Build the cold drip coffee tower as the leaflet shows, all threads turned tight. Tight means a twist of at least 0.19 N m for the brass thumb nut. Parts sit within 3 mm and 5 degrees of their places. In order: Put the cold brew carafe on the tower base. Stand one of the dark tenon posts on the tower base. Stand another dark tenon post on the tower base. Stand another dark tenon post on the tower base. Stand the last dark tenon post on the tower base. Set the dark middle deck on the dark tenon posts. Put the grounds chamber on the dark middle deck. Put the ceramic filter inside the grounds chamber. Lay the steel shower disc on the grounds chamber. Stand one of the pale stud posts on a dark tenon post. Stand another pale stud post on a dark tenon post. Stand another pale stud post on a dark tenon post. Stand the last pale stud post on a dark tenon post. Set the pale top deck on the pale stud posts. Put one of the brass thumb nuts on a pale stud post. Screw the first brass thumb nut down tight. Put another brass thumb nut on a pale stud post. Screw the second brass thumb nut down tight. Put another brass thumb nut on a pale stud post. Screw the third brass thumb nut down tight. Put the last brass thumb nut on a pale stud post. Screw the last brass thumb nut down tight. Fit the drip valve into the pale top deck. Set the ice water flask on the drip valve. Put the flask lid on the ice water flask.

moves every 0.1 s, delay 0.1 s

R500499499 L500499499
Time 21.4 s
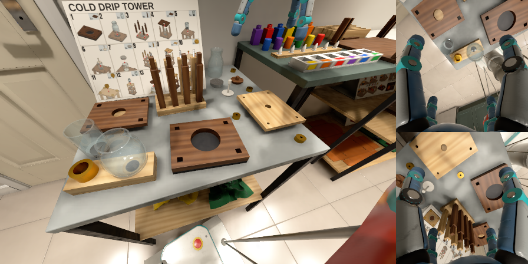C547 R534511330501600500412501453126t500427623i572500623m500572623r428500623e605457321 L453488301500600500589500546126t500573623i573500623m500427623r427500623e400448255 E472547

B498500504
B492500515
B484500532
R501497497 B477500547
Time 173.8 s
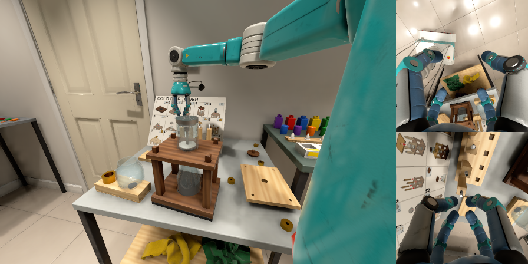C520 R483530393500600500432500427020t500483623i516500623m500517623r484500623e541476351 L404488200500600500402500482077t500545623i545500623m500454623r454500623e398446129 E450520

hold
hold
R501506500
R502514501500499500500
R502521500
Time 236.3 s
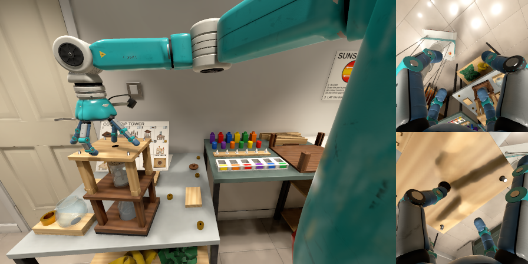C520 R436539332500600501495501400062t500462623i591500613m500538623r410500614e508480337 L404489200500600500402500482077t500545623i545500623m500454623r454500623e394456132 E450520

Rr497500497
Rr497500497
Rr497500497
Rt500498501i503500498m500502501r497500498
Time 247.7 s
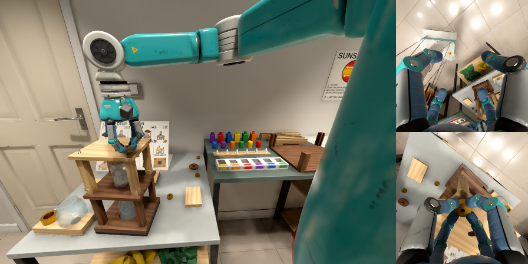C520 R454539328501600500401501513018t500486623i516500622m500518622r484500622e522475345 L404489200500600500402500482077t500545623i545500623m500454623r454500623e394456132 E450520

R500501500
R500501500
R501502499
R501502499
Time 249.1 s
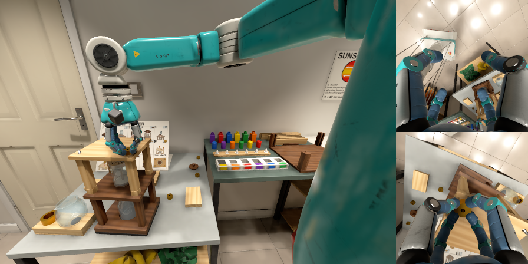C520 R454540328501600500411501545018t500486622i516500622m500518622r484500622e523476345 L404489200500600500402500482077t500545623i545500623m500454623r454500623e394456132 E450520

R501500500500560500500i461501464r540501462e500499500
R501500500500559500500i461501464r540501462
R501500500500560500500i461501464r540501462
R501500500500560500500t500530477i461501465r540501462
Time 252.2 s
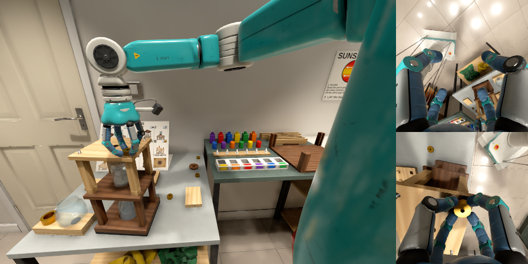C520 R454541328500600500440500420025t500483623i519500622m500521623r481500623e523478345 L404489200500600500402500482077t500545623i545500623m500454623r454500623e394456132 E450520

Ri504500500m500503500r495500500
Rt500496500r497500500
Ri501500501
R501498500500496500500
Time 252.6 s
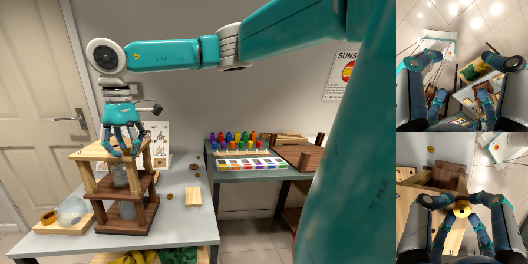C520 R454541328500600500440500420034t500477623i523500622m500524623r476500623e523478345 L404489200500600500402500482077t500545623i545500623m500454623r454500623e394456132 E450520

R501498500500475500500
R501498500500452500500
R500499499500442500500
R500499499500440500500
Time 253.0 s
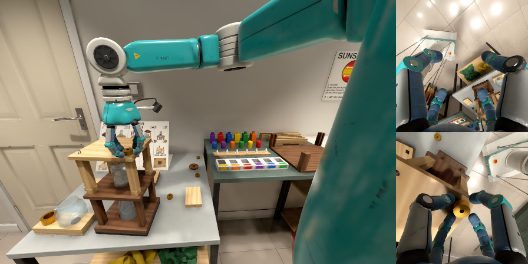C520 R454541328501600499483500402034t500476623i524500623m500524623r476500623e523478345 L404489200500600500402500482077t500545623i545500623m500454623r454500623e394456132 E450520

R501498499501439500500
R501498500501439501500
R501499500500439501500
R501499499500440500500
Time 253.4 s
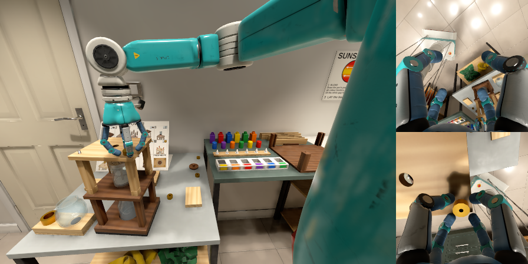C520 R454541328500600500566500425034t500476623i524500623m500524623r476500623e523478345 L404489200500600500402500482077t500545623i545500623m500454623r454500623e394456132 E450520

R501498499500440500500e500497500
R500498499500439500500
R501499500501440500500
R501499500501440500500
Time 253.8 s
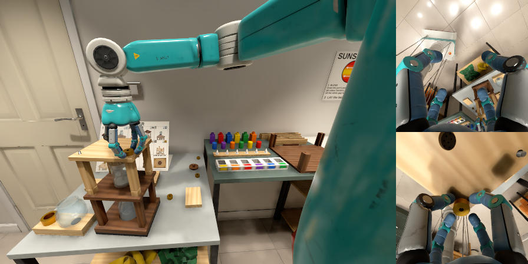C520 R454541328501600500600499505034t500476623i524500623m500524623r476500623e523477345 L404489200500600500402500482077t500545623i545500623m500454623r454500623e394456132 E450520

R501498500500439500500
R501499499500439500500
R501499499500440500500
R501499500500439500500
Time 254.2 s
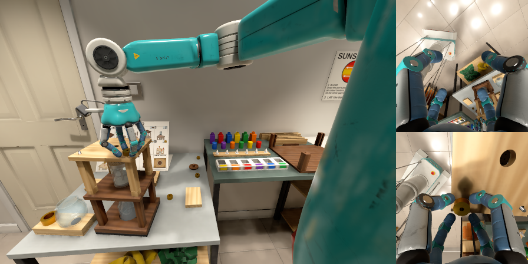C520 R454541328501600500559500581034t500476623i524500623m500524623r476500623e523477345 L404489200500600500402500482077t500545623i545500623m500454623r454500623e394456132 E450520

R500498500500439500500
R500498500500439500500
R501499499500440500500
R501499499500440500500
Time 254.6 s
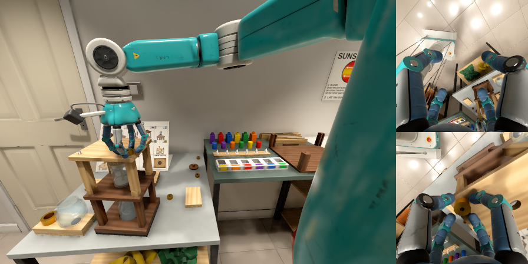C520 R454541328501600500474500596034t500476623i524500623m500524623r476500623e523477345 L404489200500600500402500482077t500545623i545500623m500454623r454500623e394456132 E450520

R501499499500440500500
R500498500500440500500
R500498499500439500500
R501498499500444500500
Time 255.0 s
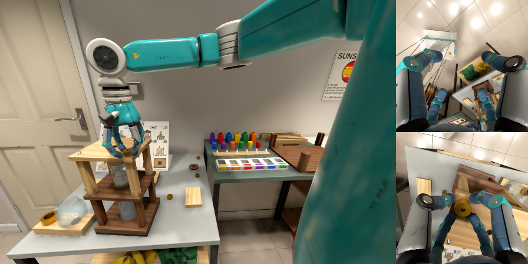C520 R454541328501600500408501540034t500476623i524500623m500524623r476500623e523477345 L404489200500600500402500482077t500545623i545500623m500454623r454500623e394456132 E450520

R501499499500465500500
R501499500500487500500
hold
hold
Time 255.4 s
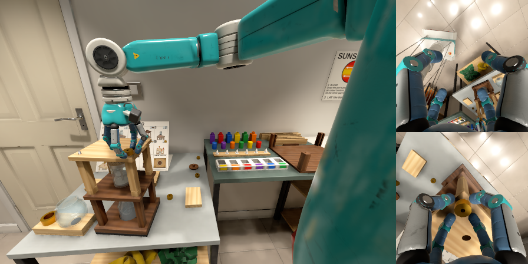C520 R454541328501600500400501498034t500476623i524500623m500524623r476500623e523477345 L404489200500600500402500482077t500545623i545500623m500454623r454500623e394456132 E450520

Rt500504500i495500500m500496500r503500500
Rt500505500r504500500
Rt500505500i494500500m500496500
Rt500505500i494500500m500495500r504500500
Rt500505500i494500499r504500500
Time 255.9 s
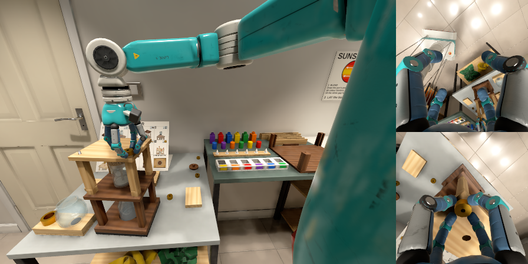C520 R454541328501600500400501498027t500481623i520500624m500521623r479500623e523477345 L404489200500600500402500482077t500545623i545500623m500454623r454500623e394456132 E450520

Rt500505500i499500499m500501500r504500500
Rt500501500i497500499m500499500r501500500
Rt500513493i479500489m500480490r518500491
Rt500524483i463500473m500463474r533500476
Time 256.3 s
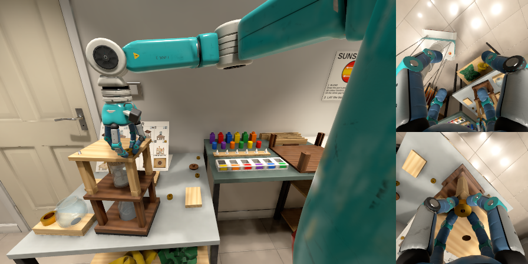C520 R454541328501600500400501498023t500484624i518500624m500521624r482500623e523477345 L404489200500600500402500482077t500545623i545500623m500454623r454500623e394456132 E450520

Rt500526481i462500470m500462471r535500473
R500498499500504501500t500522485i466500475m500466476r531500477
R500498499500524501500e499496500
R501498500500546500500
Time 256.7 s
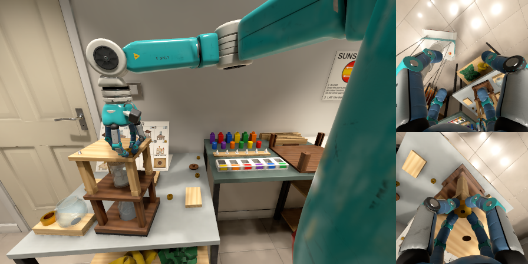C520 R454541328501600499400501500019t500486622i516500623m500519623r483500622e523477345 L404489200500600500402500482077t500545623i545500623m500454623r454500623e394456132 E450520

R501498500500556500500
R501498500500558500500
R501498500500559500500
R501498500500559500500
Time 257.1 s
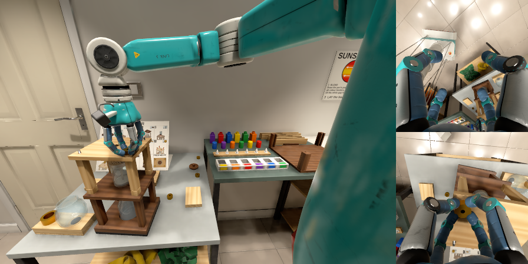C520 R454541328500600500427500568019t500486622i516500623m500518623r483500622e523476345 L404489200500600500402500482077t500545623i545500623m500454623r454500623e394456132 E450520

R501498499500558500500
R501498499500559500500
R501498499499559500500
R501498499499559500500
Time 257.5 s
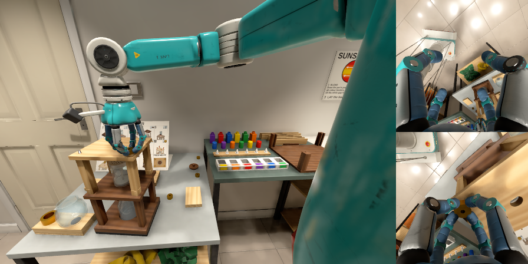C520 R454541328500600500505500600019t500486622i516500623m500518623r483500622e523476345 L404489200500600500402500482077t500545623i545500623m500454623r454500623e394456132 E450520

R501498499500559499500
R501498499500559499500t500521486i467501475m500466475r531501478
R500498499500559500500i467501475r531501478
R501498500500559500500i467501475r531501478e500499500
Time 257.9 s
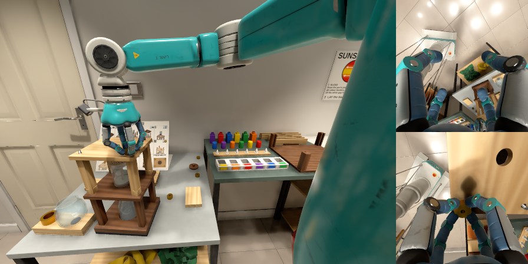C520 R454541328501600500580500560019t500486622i516500623m500518623r483500622e523477345 L404489200500600500402500482077t500545623i545500623m500454623r454500623e394456132 E450520

R501498499500559500500i467502475r531502478
R501498499500559500500i467502475r531502478
R501498499500559500500i467502475r531502478
R501498499500559500500i467502475r531502478
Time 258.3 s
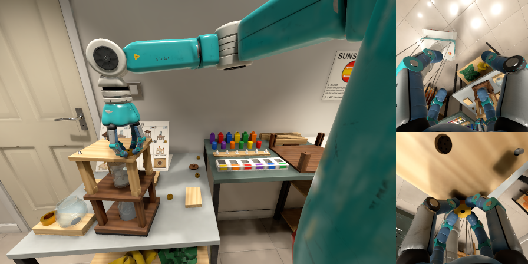C520 R454541328501600500597499477019t500486622i516500623m500518623r483500622e523478345 L404489200500600500402500482077t500545623i545500623m500454623r454500623e394456132 E450520

R501498499500559500500i467502475r531502478
R501498499500558500500i467502475r531502477e499497500
R500498499500558500500i467502475r531502477
R501498499500559500500i467502475r531502478
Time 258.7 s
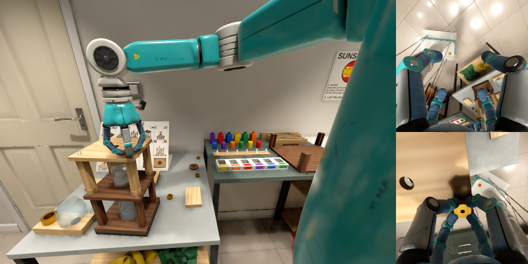C520 R454541328501600500545500411019t500486622i516500623m500518623r483500622e523477345 L404489200500600500402500482077t500545623i545500623m500454623r454500623e394456132 E450520

R501498499500559500500i467502475r531502478
R501498500500555500500i467502475r531502478
R500498499500535500500i467502475r531502478
Ri467502475r531502478
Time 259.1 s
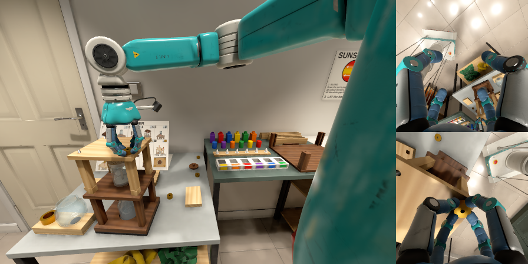C520 R454541328501600500463500407019t500486622i516500623m500518623r483500622e523477345 L404488200500600500402500482077t500545623i545500623m500454623r454500623e394455132 E450520

Ri467502475r531502478
R501498500i467502475r531502477
Rt500516490i473502483m500473483r525502484
Rt500506497i490501496m500490496r509501496
Rt500499500i501500500m500501500r499500500
Rt500498500i502500500m500502500r498500500
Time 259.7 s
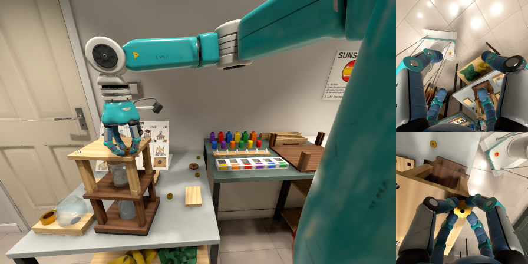C520 R454541328501600500453500412020t500485623i516500624m500519623r483500622e523477345 L404488200500600500402500482077t500545623i545500623m500454623r454500623e394455132 E450520

Rt500497500i503500500m500503500r497500500
Rt500497500i503500500m500503500r497500500
Rt500494500i506500500m500505500r495500500
Rm500502500r497500500
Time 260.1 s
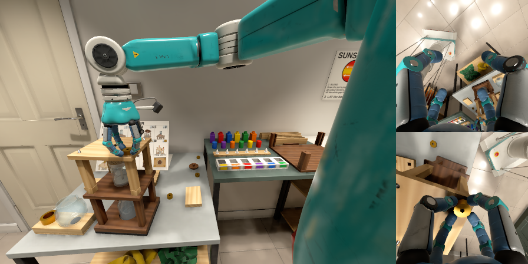C520 R454540328501600500453500412027t500481623i520500624m500522623r479500623e523477345 L404488200500600500402500482077t500545623i545500623m500454623r454500623e394455132 E450520

hold
hold
R501499499500497500500
R501499499500476500500
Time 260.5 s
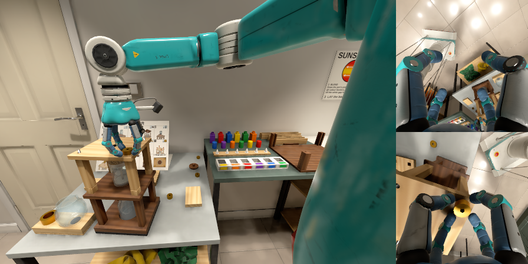C520 R454540328501600500454500411033t500477623i524500624m500524623r477500623e523477345 L404488200500600500402500482077t500545623i545500623m500454623r454500623e394455132 E450520

R501499499500454500500
R501498500500443501500
R501498500500441501500
R501499499500441500500
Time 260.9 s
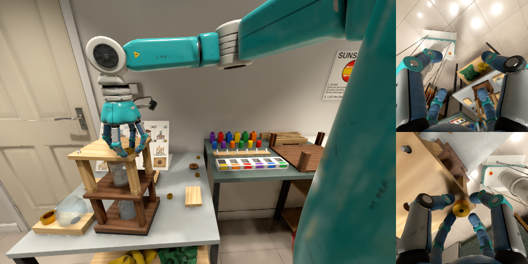C520 R454540328500600500518500402033t500477623i524500624m500524623r477500623e523477345 L404488200500600500402500482077t500545623i545500623m500454623r454500623e394455132 E450520

R500499499500441500500
R500499499500441500500
R500498500501441500500
R501498500501441500500
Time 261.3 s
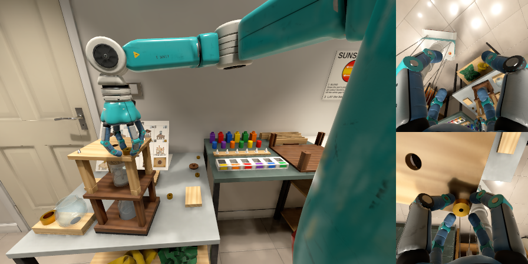C520 R454541328501600499587499451033t500477623i524500624m500524623r477500623e523477345 L404488200500600500402500482077t500545623i545500623m500454623r454500623e394455132 E450520

R501499499500441500500
R501499499500440500500
R501499500500441501500
R501498500500441501500e499495500
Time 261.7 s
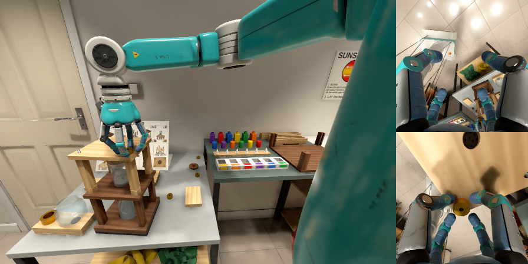C520 R454541328501600500593499535033t500477623i524500624m500524623r477500623e523477345 L404488200500600500402500482077t500545623i545500623m500454623r454500623e394455132 E450520

R501498499500441500500
R500498499500441500500
R500499500500441500500
R500499500500441500500
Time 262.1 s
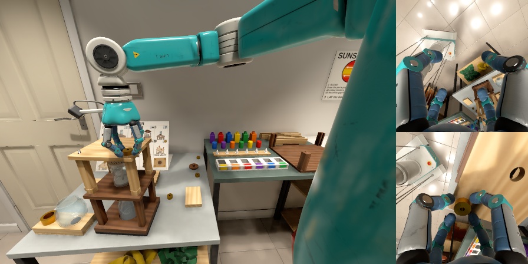C520 R454541328501600500533500594033t500477623i524500624m500524623r477500623e523476345 L404489200500600500402500482077t500545623i545500623m500454623r454500623e394456132 E450520

R501499500500440500500
R501499499500441501500
R501498499500441501500
R501498500501441500500
